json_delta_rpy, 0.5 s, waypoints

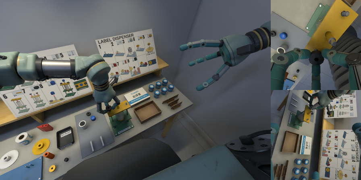R 338 -330 1272, 38 71 -60, 90 -15 40, 142, tips 0 -82 147, 71 41 147, -71 41 147. L 432 -6 1041, 0 1 -100, -31 -95 -1, 25, tips 0 21 146, 17 -10 145, -19 -10 145. Base. Camera 100 -30 1499, 64 -23 -73, -34 -94 0

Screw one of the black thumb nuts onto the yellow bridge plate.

{"right": {"position": {"x": 0.0, "y": 0.9, "z": 0.1}, "rotation": {"roll": -0.1, "pitch": 0.0, "yaw": 0.0}}, "left": {"position": {"x": 0.0, "y": 0.0, "z": -12.0}, "rotation": {"roll": -0.1, "pitch": 0.1, "yaw": -0.4}, "grip": 0.07, "thumb": {"thumb_x": 0.0, "thumb_y": -8.5, "thumb_z": -3.5}, "index": {"index_x": -8.9, "index_y": 6.2, "index_z": -4.0}, "middle": {"middle_x": 10.1, "middle_y": 6.8, "middle_z": -5.0}}, "base": {"forward": 0.1, "left": -0.1, "turn_left": 0.0}}
